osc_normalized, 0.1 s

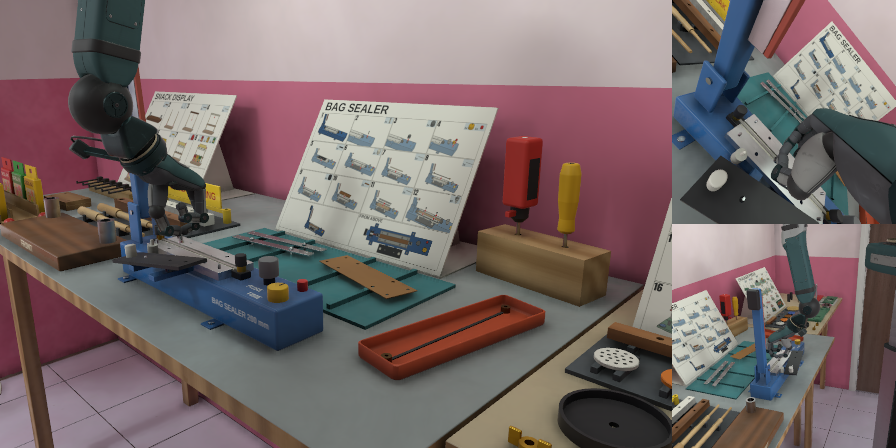R 363 -275 887, -1 -2 -100, 74 -67 0, 0, tips 18 39 106, 19 53 108, 7 44 69. Base. Camera -499 -459 1138, 96 -5 -26, -6 -100 -1

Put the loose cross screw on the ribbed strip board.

[0.000, 0.000, 0.000, 0.000, 0.000, 0.000, 1.00, 0.000, 0.000, 0.000, 0.000, 0.000, 0.000, 0.000, 0.000, 0.000, 0.000, 0.000, 0.000]
